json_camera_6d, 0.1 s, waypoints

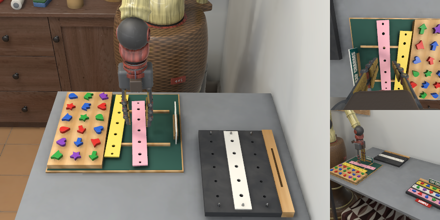R -79 21 1224, 0 77 64, -100 4 -5, 47. Base. Camera 871, 1 -77 -64
{"arm": {"position": [-0.079, 0.021, 1.224], "rotation": [0.064, 0.638, -0.768, -0.998, 0.042, -0.048], "gripper": 0.047}, "base": [0.000, 0.000, 0.000]}

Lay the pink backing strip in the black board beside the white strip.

{"arm": {"position": [-0.080, 0.031, 1.233], "rotation": [0.064, 0.639, -0.766, -0.998, 0.036, -0.053], "gripper": 0.047}, "base": [0.000, 0.000, 0.000]}
